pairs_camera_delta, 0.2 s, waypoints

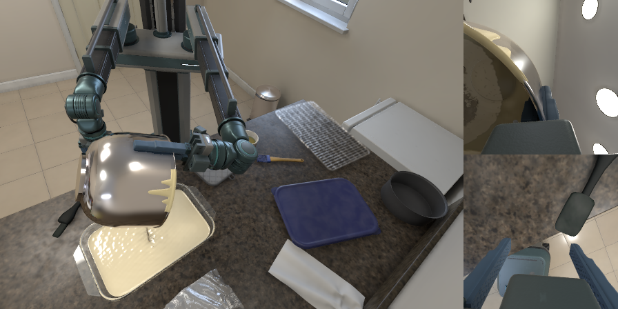R -417 32 813, -13 66 74, -99 -3 -14, 80. L -173 -12 457, -82 -8 -56, 46 -67 -58, 3. Camera 767, 13 -66 -74

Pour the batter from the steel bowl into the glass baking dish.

R: position x=+0 y=+0 z=+0 rotation rx=-0.1 ry=+0.0 rz=+0.0 | L: position x=+22 y=-18 z=-11 rotation rx=-2.0 ry=-4.5 rz=+3.6 grip=-3
